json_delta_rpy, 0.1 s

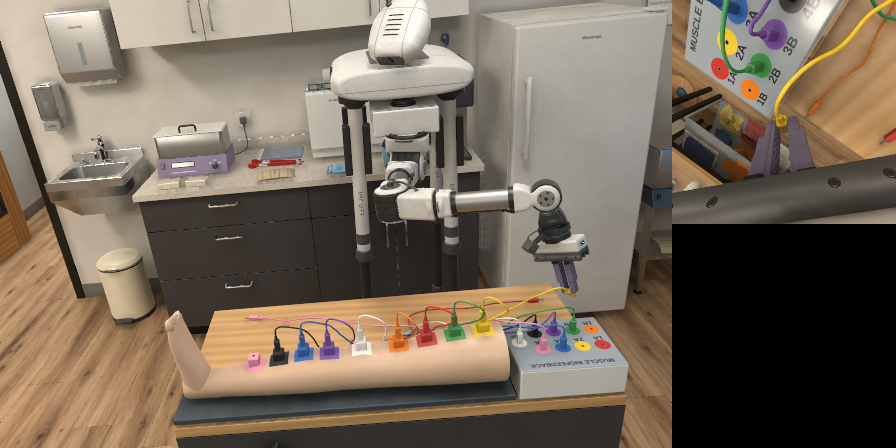R 787 300 1004, 25 22 -94, -67 -66 -33, 11. Base. Camera 1872 -174 1712, -91 -4 -42, 0 100 -9

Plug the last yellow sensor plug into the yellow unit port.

{"arm": {"position": {"x": 11.4, "y": -2.3, "z": 5.6}, "rotation": {"roll": -4.0, "pitch": -3.9, "yaw": 4.1}, "grip": 0.00}}
